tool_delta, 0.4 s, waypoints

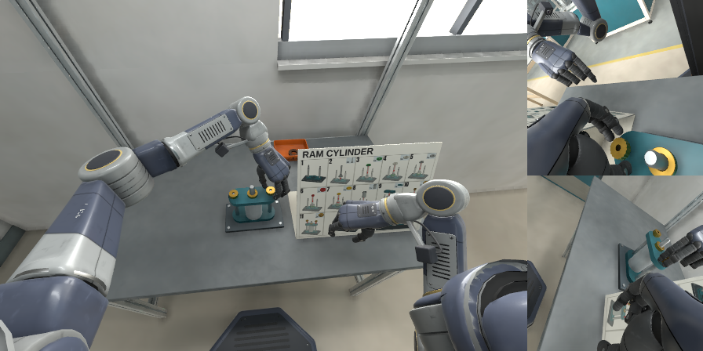R 215 517 221, 0 100 0, -97 0 26, 27, tips 15 18 124, 15 76 125, 6 44 74, -10 40 66, -22 39 60. L 21 495 359, 0 100 1, -73 -1 68, 34, tips 15 -23 124, 24 -72 126, 6 -71 125, -10 -40 62, -21 -40 56. Base. Head -5 50. Camera 649, 0 77 64, 100 0 0

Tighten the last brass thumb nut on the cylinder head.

R500500499500500500499t500500500i500500500m500500500l500499500 L502501500500501408499t500500500i501500500m500500500r500500503l500500502 B500500500
